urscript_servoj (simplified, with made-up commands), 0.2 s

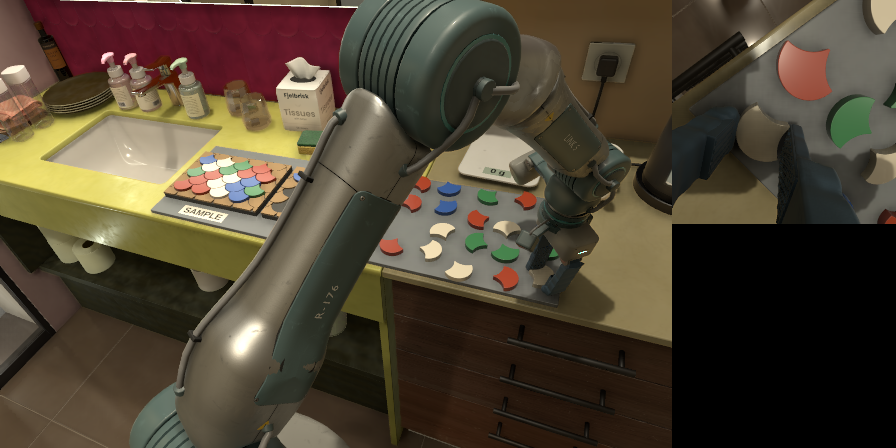R joints 30 38 98 15 42 9, 560 -261 847, 14 12 -98, 76 62 19, 37. Torso joints 109. Base. Camera -76 -242 1500, 65 37 -67, 40 -91 -12
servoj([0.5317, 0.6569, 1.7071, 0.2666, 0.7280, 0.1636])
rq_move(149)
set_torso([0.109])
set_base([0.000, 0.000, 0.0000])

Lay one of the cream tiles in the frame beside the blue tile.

servoj([0.5290, 0.6306, 1.7014, 0.2573, 0.7580, 0.1786])
rq_move(166)
